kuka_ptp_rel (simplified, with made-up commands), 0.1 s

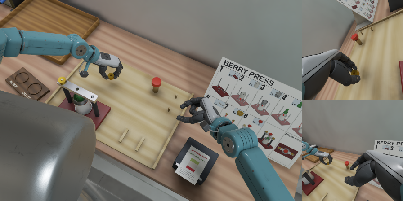R joints 52 54 -68 107 77 -28 48, 468 -101 225, -15 73 -67, 98 19 0, 15, tips 15 25 125, 15 68 126, 7 44 74. L joints 75 39 -108 67 103 -22 -23, 558 240 67, 0 1 -100, -76 65 1, 20, tips 15 -28 124, 22 -61 126, 4 -64 125. Torso joints 447. Camera 50 -179 960, 47 21 -86, 49 -87 5

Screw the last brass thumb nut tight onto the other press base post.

R: GRIP(15.6)
L: PTP_REL {A1 3.40, A2 0.34, A3 -4.58, A4 3.73, A5 -10.67, A6 1.79, A7 15.88}
L: GRIP(4.7)
